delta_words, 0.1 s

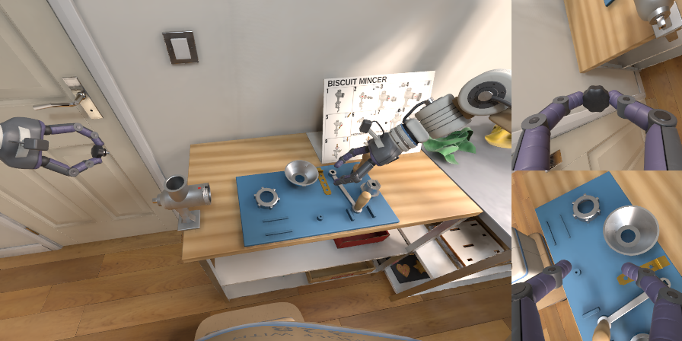R 228 423 365, -61 79 7, 31 16 94, 58, tips 0 -38 146, 0 37 147. L -370 328 344, 41 72 56, -8 64 -76, 23, tips 0 19 145, 0 -20 146. Base. Head -9 49. Camera 583, 0 75 66, 100 0 0

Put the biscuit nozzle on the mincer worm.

R right 53 down 14 away 8 tipaway 1 cw 3 tipright 3 open 1t500500500i500500500 L right 0 close 15t500476489i500535482 B500500500 E501500
